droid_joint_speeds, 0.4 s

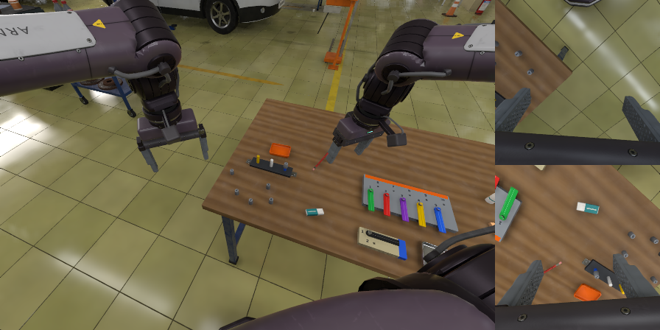R joints -9 122 4 114 -66 22 124, 421 -414 280, 9 -1 -100, 0 100 -1, 83. L joints 121 7 -111 81 -78 33 161, 513 8 316, 0 0 -100, 0 100 0, 110. Torso joints 830. Camera 132 -28 689, 62 -22 -75, -34 -94 0

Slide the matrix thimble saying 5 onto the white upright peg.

[0.80, -0.39, -1.23, 0.72, 0.55, -1.10, 0.11, 0.65, -0.01, 0.00, -0.01, -0.02, 0.01, 0.00, -0.02, 0.00, 0.001]
